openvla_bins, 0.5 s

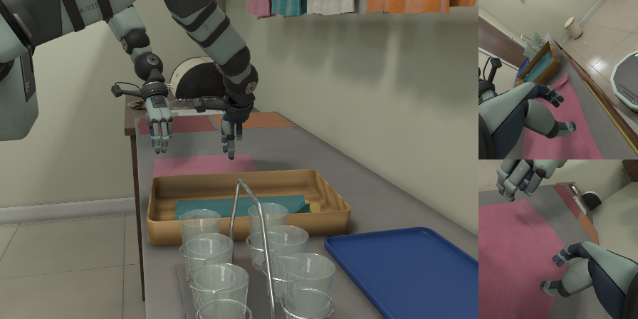R -22 -19 1039, 1 96 29, -13 -28 95, 40, tips 13 13 105, 20 66 105, 6 66 105, -8 34 55. L -194 -32 1078, 0 96 29, -42 -26 87, 40, tips 12 -13 105, 20 -66 105, 5 -65 105, -8 -34 55. Base. Camera 342, 0 -96 -29

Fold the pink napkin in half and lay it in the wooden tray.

153 124 150 128 115 124 128 128 128 128 128 128 128 128 128 128 128 128 128 138 139 101 127 167 140 127 128 128 128 128 128 128 128 128 128 128 128 128 128 128 128
